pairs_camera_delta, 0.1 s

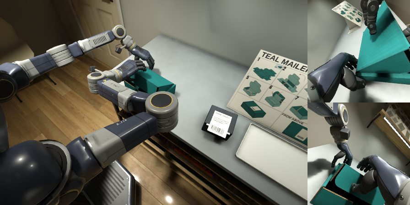R -88 -147 785, 39 15 91, 53 -84 -9, 52, tips 15 12 124, 21 79 125, 4 79 125, -13 80 121, -27 82 109. L -55 -198 926, 9 65 75, -97 -12 21, 51, tips 15 -14 124, 20 -80 125, 4 -79 126, -13 -79 121, -28 -82 109. Base. Camera 1505, -3 -59 -80

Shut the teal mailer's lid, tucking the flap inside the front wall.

R: position x=+5 y=+4 z=+11 rotation rx=-4.9 ry=-2.8 rz=+2.3 grip=-1 thumb thumb_x=+1 thumb_y=+1 thumb_z=+0 ring ring_x=+0 ring_y=+0 ring_z=+0 little little_x=+0 little_y=-1 little_z=+0 | L: position x=+0 y=+1 z=+0 rotation rx=+0.0 ry=+0.0 rz=+0.1 grip=-1 thumb thumb_x=+0 thumb_y=-1 thumb_z=+0 index index_x=+0 index_y=+1 index_z=+0 ring ring_x=+0 ring_y=+0 ring_z=+0 little little_x=+0 little_y=+1 little_z=+0 | base forward=+0 left=+0 turn_left=+0.0
